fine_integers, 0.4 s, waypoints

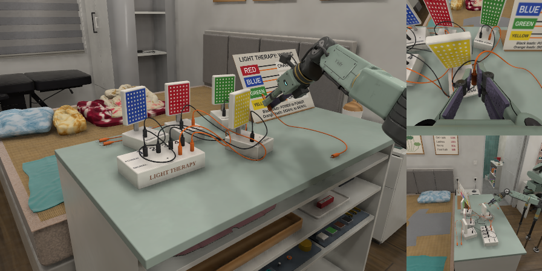R 788 144 1011, 75 -3 -66, -2 -100 2, 11. Base. Camera 135 907 1272, 74 -57 -36, -61 -80 1
78752,14417,101057,28371,-148,12851,1065,0,0,0

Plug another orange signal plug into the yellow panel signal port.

80976,16028,96640,28228,3219,15300,0,2,-8,1
